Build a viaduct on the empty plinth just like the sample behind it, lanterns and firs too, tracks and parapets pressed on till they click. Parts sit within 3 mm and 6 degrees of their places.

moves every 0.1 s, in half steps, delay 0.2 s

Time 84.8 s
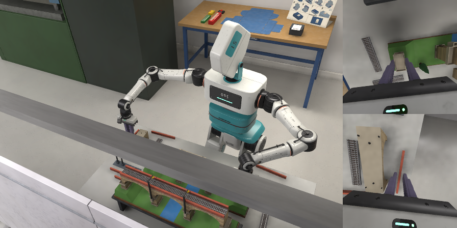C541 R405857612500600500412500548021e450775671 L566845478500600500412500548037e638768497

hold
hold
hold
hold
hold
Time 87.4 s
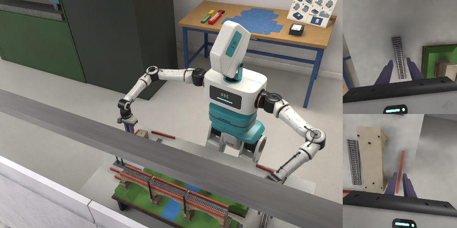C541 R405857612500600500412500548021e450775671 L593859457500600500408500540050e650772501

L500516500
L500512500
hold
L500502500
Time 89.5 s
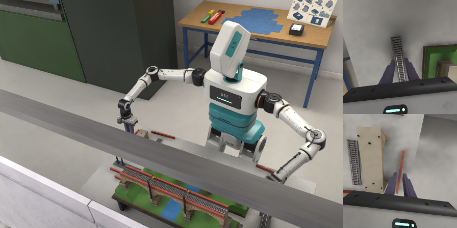C541 R405857612500600500412500548021e450775671 L593858457500600499408500540035e651772502

L452416529500526500500e482468493
L436432538500534500500
L424446545502540499500
L417460550503546500500
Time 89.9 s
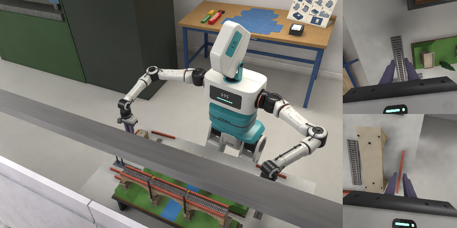C541 R405857612500600500412500548021e450775671 L586838462500600499414500552035e650766501

L416468551501548502500
L414472553500546500500
L414472553500546500500e432480486
L412470552501548502500e430478490
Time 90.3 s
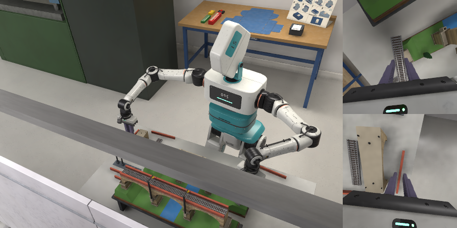C541 R405857612500600500412500548021e450775671 L568828472500600500436500577035e640763497

L413472551501548502500e427484493
L413472551501548502500e425484497
L414472553501546502500e421482502
L414470553498546501500
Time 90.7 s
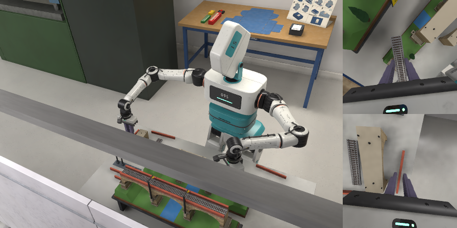C541 R405857612500600500412500548021e450775671 L552823483500600500464500593035e624759495

L414472553498548501500
L414474553501548502500
L416478551501546502500
L416490548500544503500e422488526
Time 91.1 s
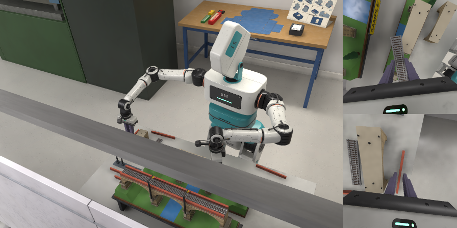C541 R405857612500600500412500548021e450775671 L530815496500600500504500600035e605755497

L422504546498542501500
L441524535498532501500
L460540523500522503500
L478542511500512503500
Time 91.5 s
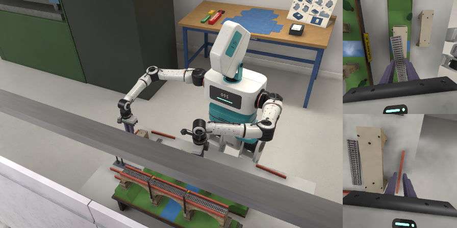C541 R405857612500600500412500548021e450775671 L512813507500600501538499592035e587753503

L491532504
L498518501
hold
hold
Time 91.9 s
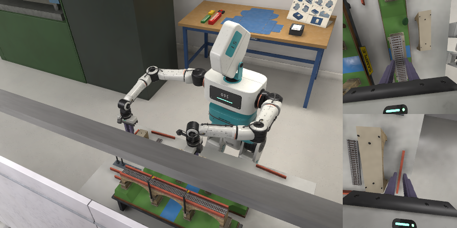C541 R405857612500600500412500548021e450775671 L506821510499600500548500588035e582758504

hold
L500502500
L500504500
L500508500
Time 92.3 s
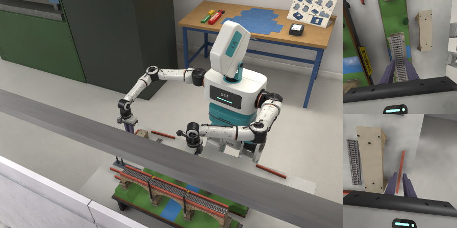C541 R405857612500600500412500548021e450775671 L506822510499600500548500588035e582758504

L500508500
L502510499
L502510499
L500506500
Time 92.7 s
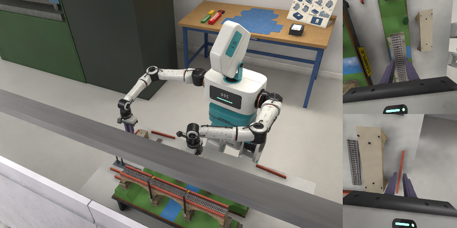C541 R405857612500600500412500548021e450775671 L506824510499600500548500588035e582759504

hold
hold
L500512500
L500520500
L500528500
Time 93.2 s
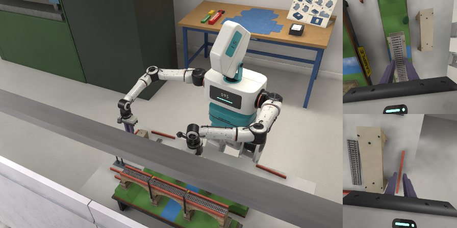C541 R405857612500600500412500548021e450775671 L507825510499600500548500588035e582760504

L500536500
hold
hold
hold
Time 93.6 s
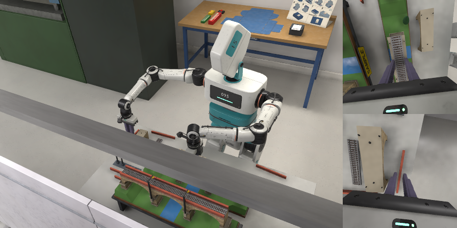C541 R406857612500600500412500548021e450775671 L507825510498600500547501588035e582760504

L500518500
L500504500
L500498500
L501496502
L501496502
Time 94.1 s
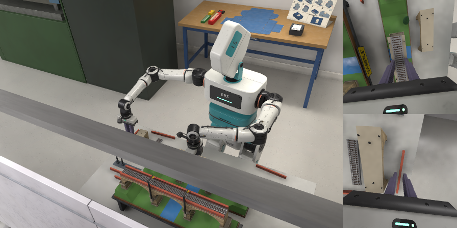C541 R406857612500600500412500548021e450775671 L506825510498600500547501588035e582760504

hold
hold
L500500500500500500513
L500502500
hold
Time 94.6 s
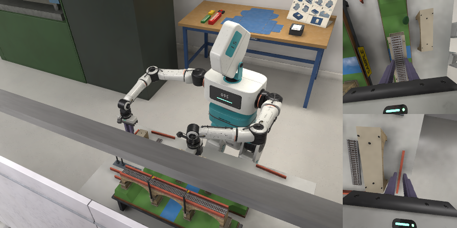C541 R405857612500600500412500548021e450775671 L507825510499600500547500588035e582760504

hold
hold
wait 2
L500478500500500500520e500482503
L499456506
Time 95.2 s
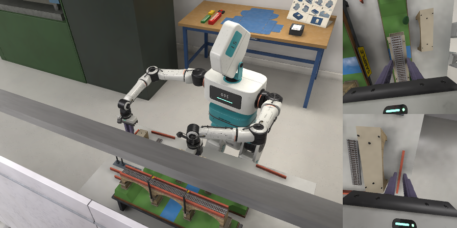C541 R405857612500600500412500548021e450775671 L507825510499600500548500588048e582760504

L497444530
L495448556
L492472579
L490502593
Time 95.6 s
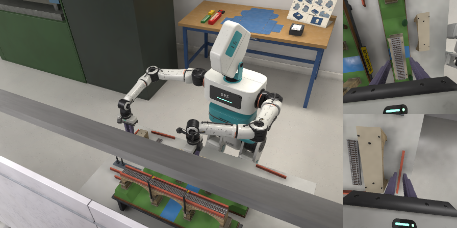C541 R405857612500600500412500548021e450775671 L506817513499600500547500588068e582756505

L491526594e469500519
L492538592502500499500
L493548580
L494558568
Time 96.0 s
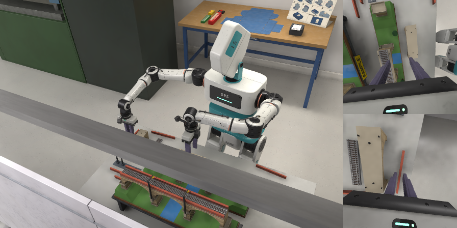C541 R405857612500600500412500548021e450775671 L505816532499600500547501588068e576754508

L496564554
L496568541
L496566528e486526508
L498560517
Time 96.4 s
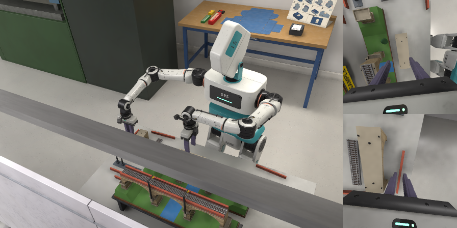C541 R405857612500600500412500548021e450775671 L503828547500600500547500588068e570759512

L499546508
L500534503
L500518500
hold
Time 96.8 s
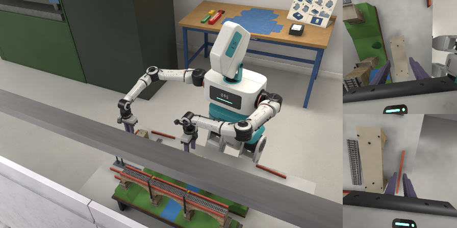C541 R405857612500600500412500548021e450775671 L503841552500600500547500588068e567765513

hold
hold
L500518500
L500536500499502498500
L500536500
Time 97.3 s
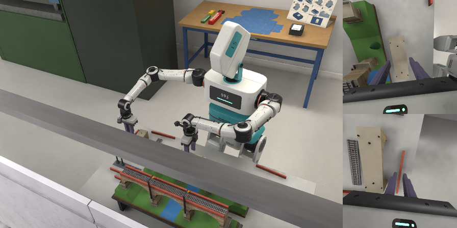C541 R405857612500600500412500548021e450775671 L503843552499600500547500588068e567766513

L500526500500500500500
L500514500
L500504500
L500500500
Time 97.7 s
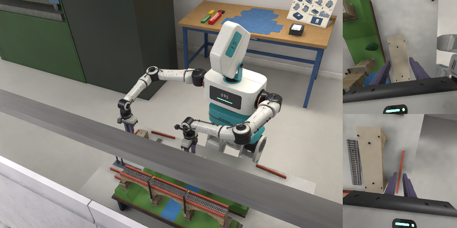C541 R405857612500600500412500548021e450775671 L503850552500600500548500588068e566770514

hold
L500500500500500500480
hold
hold
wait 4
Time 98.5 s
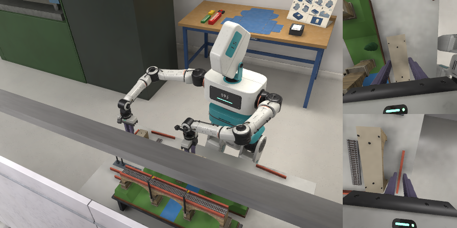C541 R405857612500600500412500548021e450775671 L503851552500600500548500588056e566770514

L500500500500500500492
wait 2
L500468500
L500436500
L502410499e504452499
L505398496e509446498
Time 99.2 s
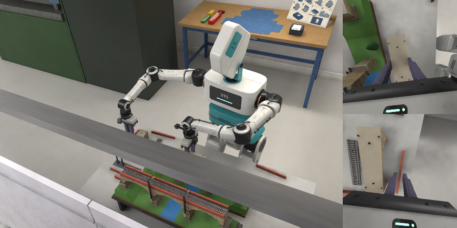C541 R405857612500600500412500548021e450775671 L503846552500600500548500588056e567769514

L516396488e520444493
L529402478e532448486
L545414466e551456474
L561432454e565466466
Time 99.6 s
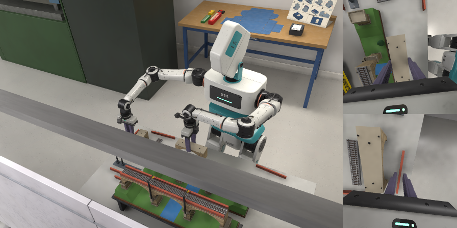C541 R405857612500600500412500548021e450775671 L505824550500600500548500588056e569758512

L573452444
L577466439
L578474434
L574476426
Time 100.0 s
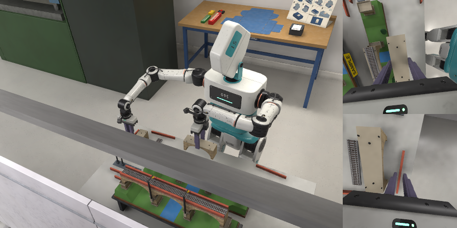C541 R405857612500600500412500548021e450775671 L517811541499600500548500588056e583750505

L568478421e587500476
L561478416e581500484
L555478410e570502490
L548480408e562506493
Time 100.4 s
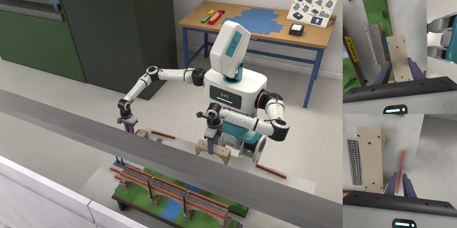C541 R405857612500600500412500548021e450775671 L533806525499600500548500588056e603750498

L541484406e552506496
L536490405
L530512414
L523538427
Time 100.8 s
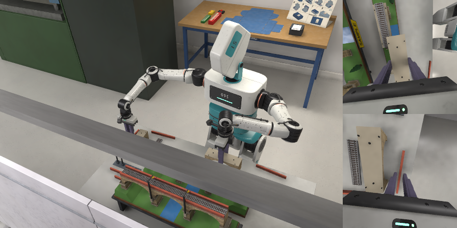C541 R405857612500600500412500548021e450775671 L545801502500600501548499588056e617752496

L511558449
L501568472
L496570491
L493564500e503520498
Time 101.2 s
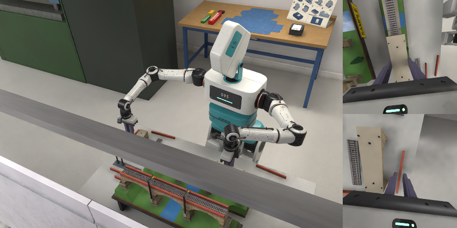C541 R405857612500600500412500548021e450775671 L549809489500600501548499588056e622757495

L494550502
L495534504
L497518502
hold
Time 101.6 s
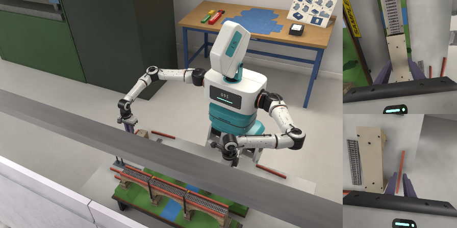C541 R405857612500600500412500548021e450775671 L548824488500600500548500588056e622762495

hold
hold
L497504502
L494508502
L494510502
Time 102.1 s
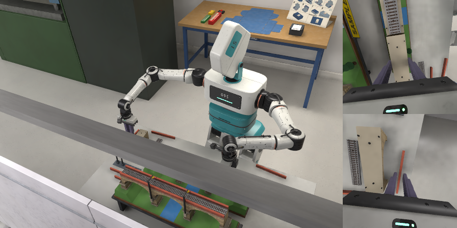C541 R405857612500600500412500548021e450775671 L547825488500600500548500588056e622763494

L498510501
L500512500
L500512500
hold
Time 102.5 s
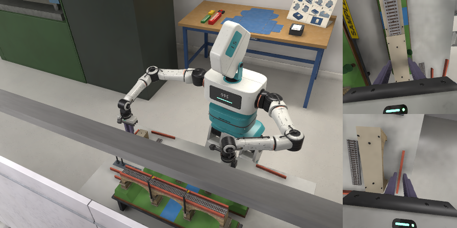C541 R405857612500600500412500548021e450775671 L546828488500600500548500588056e621764494

hold
L500502500500500500512
hold
hold
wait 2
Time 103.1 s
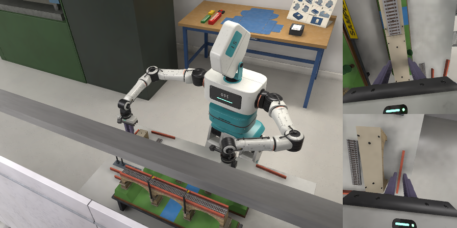C541 R405857612500600500412500548021e450775671 L546829488500600500548500588056e621765494

hold
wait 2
L500478500
L503454500
L520438503
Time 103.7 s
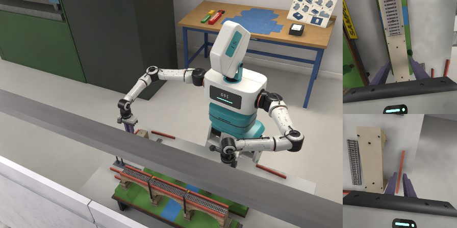C541 R405857612500600500412500548021e450775671 L546829488500600500548500588068e621765494

L540434507500498500500
L568454511500496500500
L592482515502496499500e586498515
L602504515502496499500e600508522
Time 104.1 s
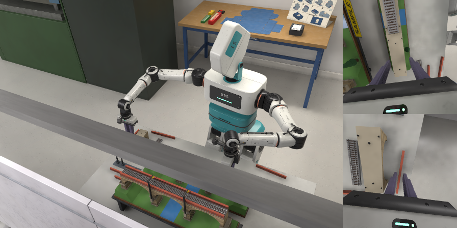C541 R405857612500600500412500548021e450775671 L551817489500600500547500588068e625760495

L601518517502496499500e600512529
L599524515502496499500
L598528516502496499500
L592536515502496499500
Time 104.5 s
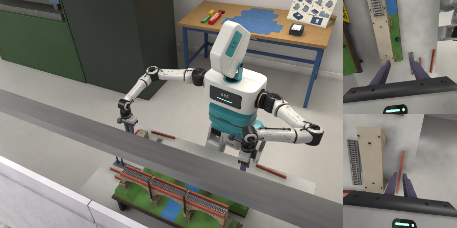C541 R405857612500600500412500548021e450775671 L572816492499600500544500590068e646762500

L581546514502496499500
L566558510
L552566508499498498500
L536570505499498498500
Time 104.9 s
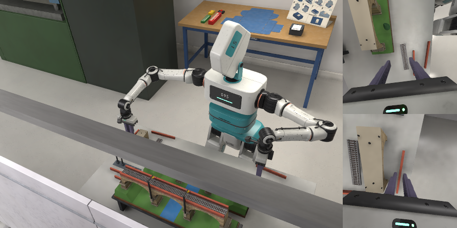C541 R405857612500600500412500548021e450775671 L590823495499600500542500591068e665767510

L522570503
L511570502
L506568501
L503566500
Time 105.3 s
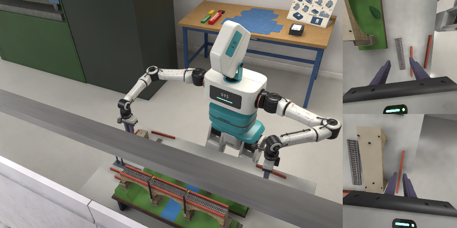C541 R405857612500600500412500548021e450775671 L600839497500600500541500591068e673770517

L500562500
L500548500
L500532500
L500516500
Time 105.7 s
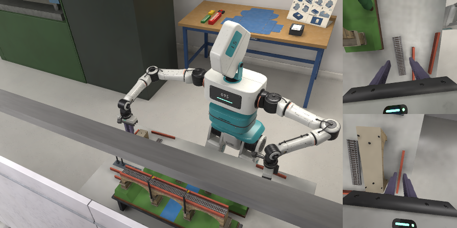C541 R405857612500600500412500548021e450775671 L601854497500600500541500591068e672772516

hold
L500500500
hold
L500502500500500500480
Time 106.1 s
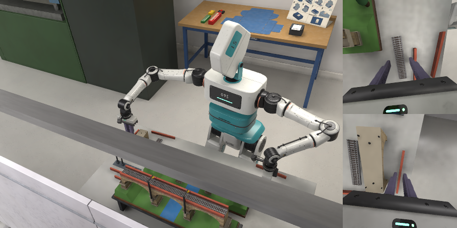C541 R405857612500600500412500548021e450775671 L601859497500600500541500591068e672773515

L500510500
L500520500
L500522500
L500520500
L500516500
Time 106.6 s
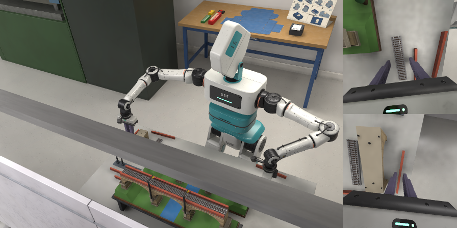C541 R405857612500600500412500548021e450775671 L601862497500600500541500591064e671773515

L500512500
L502506499
hold
L500500500
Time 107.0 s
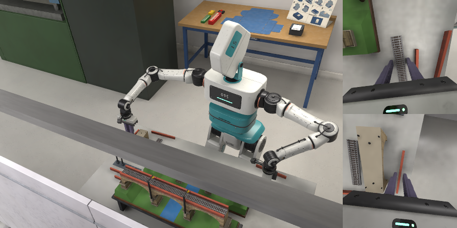C541 R405857612500600500412500548021e450775671 L601865497500600500541500591048e670774514

hold
L500500500500500500478
hold
hold
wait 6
